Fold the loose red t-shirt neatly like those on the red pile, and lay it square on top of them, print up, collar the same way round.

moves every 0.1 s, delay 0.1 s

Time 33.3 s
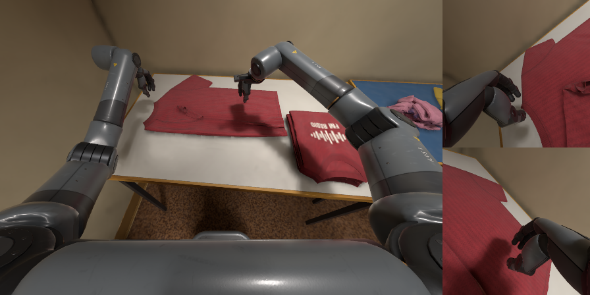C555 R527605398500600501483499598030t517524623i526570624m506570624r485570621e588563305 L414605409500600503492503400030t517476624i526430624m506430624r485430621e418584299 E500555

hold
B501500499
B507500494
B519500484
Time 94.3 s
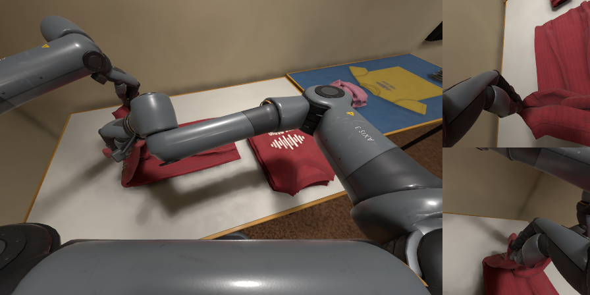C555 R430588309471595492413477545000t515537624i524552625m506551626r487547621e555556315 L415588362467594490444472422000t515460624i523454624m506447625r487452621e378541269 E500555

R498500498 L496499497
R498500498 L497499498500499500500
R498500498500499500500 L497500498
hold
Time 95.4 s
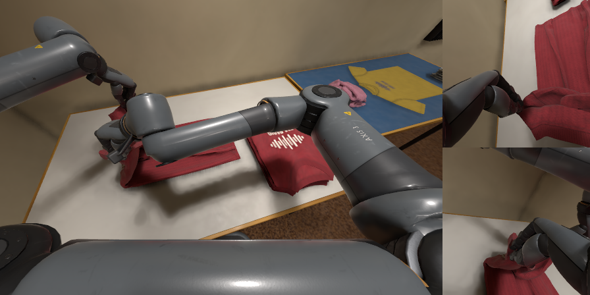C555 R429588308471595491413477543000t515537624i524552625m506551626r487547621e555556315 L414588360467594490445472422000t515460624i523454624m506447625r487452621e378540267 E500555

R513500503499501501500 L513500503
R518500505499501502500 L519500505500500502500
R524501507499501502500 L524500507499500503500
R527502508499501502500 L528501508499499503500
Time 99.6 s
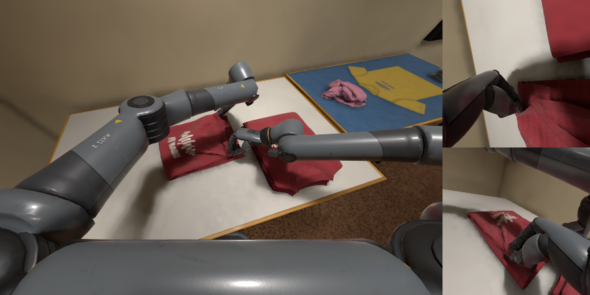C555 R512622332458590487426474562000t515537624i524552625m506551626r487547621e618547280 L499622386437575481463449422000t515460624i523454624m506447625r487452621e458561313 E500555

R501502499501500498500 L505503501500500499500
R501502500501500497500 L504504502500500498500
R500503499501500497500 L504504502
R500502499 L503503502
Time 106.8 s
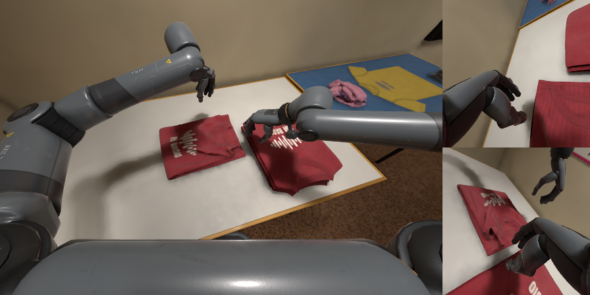C555 R534606340494600501422494562035t517521623i526572625m506572624r485572621e621534270 L482591376486599497452490413035t517479624i526428625m506428625r485427621e409559305 E500555

R514485511501500499500 L465491481503500495500
R513485512 L465491480502501495500
R513485513501500500500 L464491479502501495500e466491463
R513486515502499500500 L464492478502501495500e467487459
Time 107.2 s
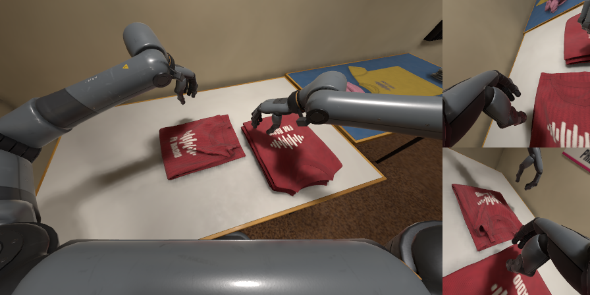C555 R539599345494600502421494562035t517521623i526572625m506572624r485572621e622531267 L467587368494600501451498413035t517479624i526428625m506428625r485427621e392558291 E500555

R512486516502498500500 L463493477502502496500e470482456
R512487517501498500500 L463494476502502497500
R512487518502498501500 L463495475502502497500
R511488517502498501500 L464496475501503497500
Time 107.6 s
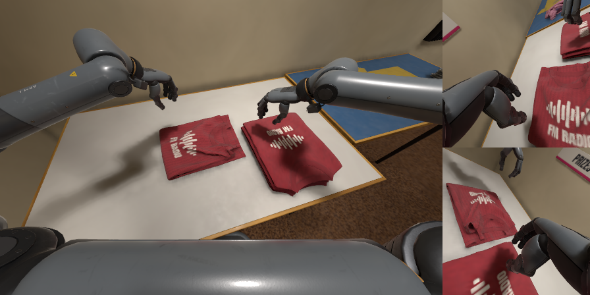C555 R545594353494600504420492559035t517521623i526572625m506572624r485572621e621530268 L451584357500600505449505414035t517479624i526428625m506428625r485427621e379551271 E500555

R511490517502498502500 L466496476501503498500
R511491516502498502500 L470497478501503498500
R510493514501498502500 L476499481
R507494513501498502500 L480499484500502500500e516453473
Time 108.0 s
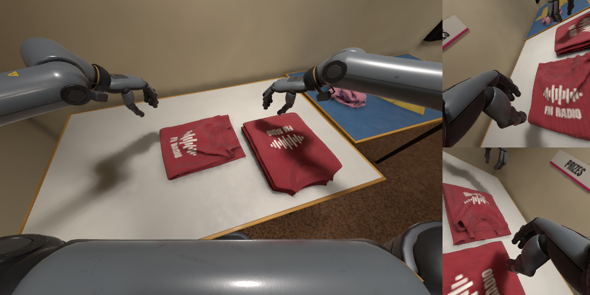C555 R550589361490599507418488556035t517521623i526572625m506572624r485572621e621530270 L436583346504600507446508416035t517479624i526428625m506428625r485427621e377524246 E500555

R505496509501499501500 L485499489e513471482
R503498506 L489499493
R501498503501500500500 L493500496
R499499501 L497500498
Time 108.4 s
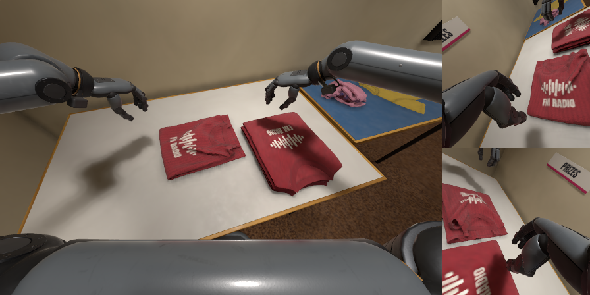C555 R551587363489599508418486555035t517521623i526572625m506572624r485572621e620531271 L431582343504600508445509417035t517479624i526428625m506428625r485427621e381514240 E500555

hold
L500500500
E499500
E486499
E462498
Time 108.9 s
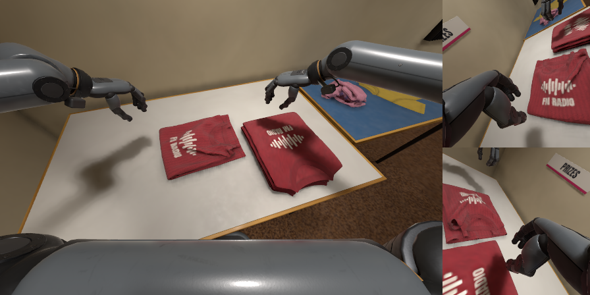C555 R551587364489599508417486555035t517521623i526572625m506572624r485572621e620531271 L430582343504600507445508417035t517479624i526428625m506428625r485427621e381514240 E500555

E432496
E401494
E374493
E355492
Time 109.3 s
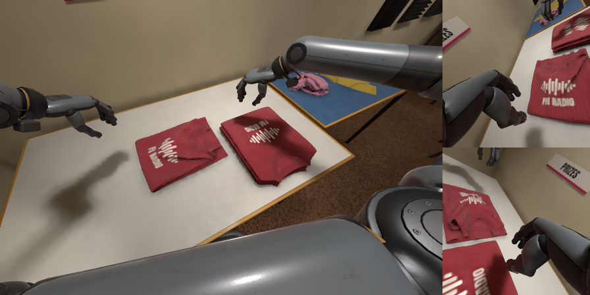C554 R509588373487599504405486527035t517521623i526572625m506572624r485572621e603531306 L400583316502600508473508404035t517479624i526428625m506428625r485427621e385514203 E482554

E344491
E342491
E349491
E365492
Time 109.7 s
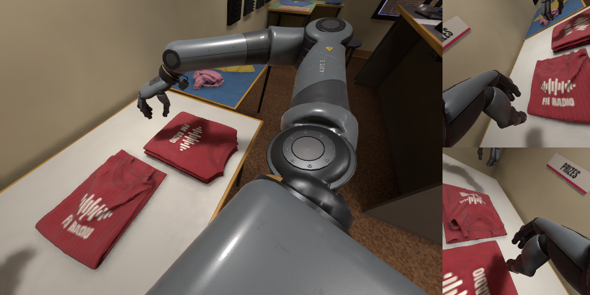C552 R420588347487599495408486462035t517521623i526572625m506572624r485572621e536532353 L370583235496600507539508408035t517479624i526428625m506428625r485427621e428515137 E444552

E388493
E419495
R501500500 L500500501 E452497
hold
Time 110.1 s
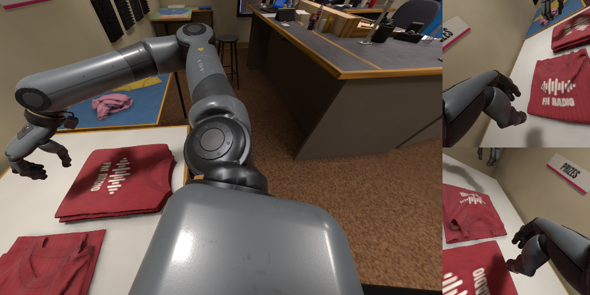C550 R377589298491599490436486425035t517521623i526572625m506572624r485572621e477532355 L383584176493600505576508436035t517479624i526428625m506428625r485427621e479516115 E417550

L500500500
hold
hold
hold
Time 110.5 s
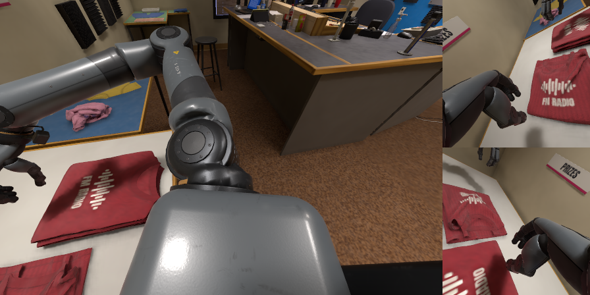C550 R374589292491599489439486422035t517521623i526572625m506572624r485572621e471532354 L386584170493600505579508440035t517479624i526428625m506428625r485427621e485516114 E414550

hold
E502500
E516501
E542504
E575506
E606508
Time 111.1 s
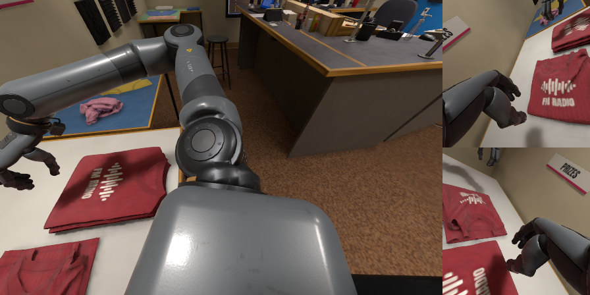C550 R381589304490599490432486428035t517521623i526572625m506572624r485572621e484532357 L380584182493600505573508432035t517479624i526428625m506428625r485427621e473516116 E420550

R499500500 E630510
E643511
R500500500 E644511
L500500499 E632510
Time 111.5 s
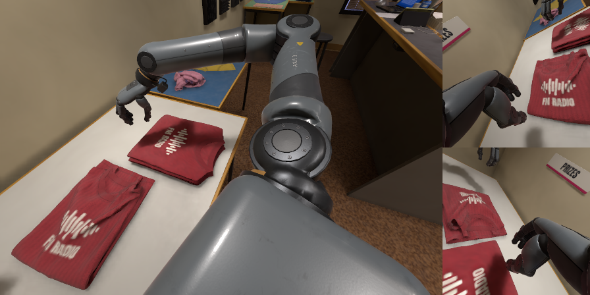C553 R436588357486599497404486475035t517521623i526572625m506572624r485572621e551531347 L372583253497600508526508404035t517479624i526428625m506428625r485427621e416515148 E452553

E610508
E577506
hold
hold
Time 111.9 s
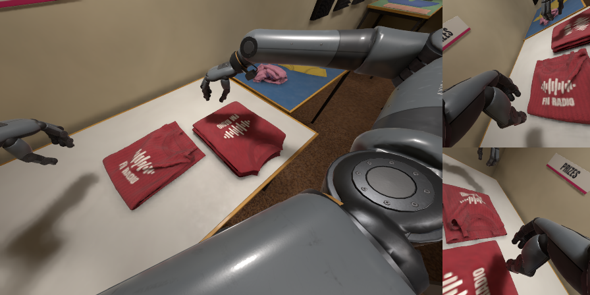C555 R498587373487599503403486520035t517521623i526572625m506572624r485572621e597531314 L394582308501600508481508402035t517479624i526428625m506428625r485427621e388514194 E478555

hold
hold
hold
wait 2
R500499500e499496500 L500499500
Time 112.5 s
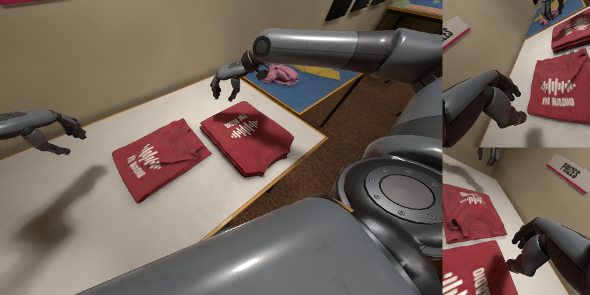C555 R503587373487599504404486523035t517521623i526572625m506572624r485572621e600531310 L397582312501600508477508403035t517479624i526428625m506428625r485427621e386514199 E480555

R500494500e499491500 L500494500e500494500
R500486500e500485500 L500486500e500487500
R500479499e500481500 L500479500e500481499
R500474499e500479500 L501474499e501479499
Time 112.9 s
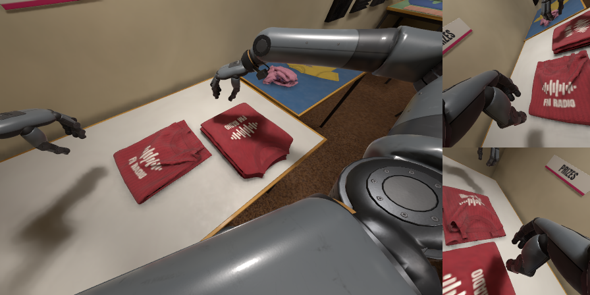C555 R503587373487599504404486523035t517521623i526572625m506572624r485572621e600530310 L397582312501600508477508403035t517479624i526428625m506428625r485427621e386514198 E480555

R500476500e500479500 L500476499e501479499
R500480500e500480500 L500480500e500480500
R500481500e500480500 L500481501e500480500
R500481500e500481500 L500481500e500481500
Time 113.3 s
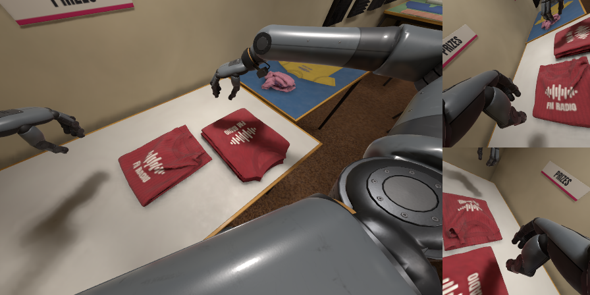C555 R503586373487599504404486523035t517521623i526572625m506572624r485572621e600529310 L397581312501600508477508403035t517479624i526428625m506428625r485427621e387514198 E480555

R500480500e500481500 L500480500e500481500
R500481500e500481500 L500481500e500481500
R500483500e500482501 L500483500e499481500
R500488500e500483501 L500488500e498482501
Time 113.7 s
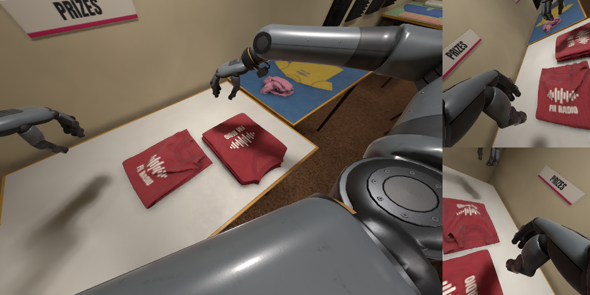C555 R503586373487599504404486523035t517521623i526572625m506572624r485572621e599530310 L397581312501600508477508403035t517479624i526428625m506428625r485427621e387515198 E480555

Re499489501 L500495500
hold
hold
hold
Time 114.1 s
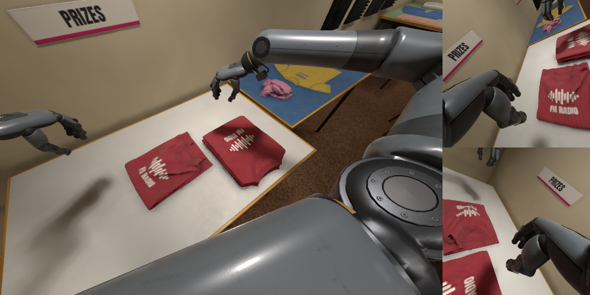C555 R503588373487599504404486523035t517521623i526572625m506572624r485572621e599530310 L397583312501600508477508403035t517479624i526428625m506428625r485427621e386514199 E480555

hold
hold
B500500506
B499500516
B499500528
